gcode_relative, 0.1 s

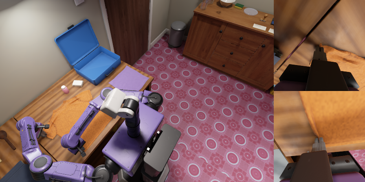R 345 217 14, 0 0 -100, 3 -100 0, 3. L 645 298 14, 0 0 -100, 53 -85 0, 3. Base. Camera -128 196 1085, 33 -45 -83, -83 -56 -3

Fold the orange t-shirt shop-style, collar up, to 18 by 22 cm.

T1 G91 G1 X0.4 Y-0.5 Z1.1 A0.0 B0.0 C0.0 S5.6
T2 G91 G1 X-0.4 Y-1.2 Z5.9 A0.7 B0.0 C-1.0 S0.0
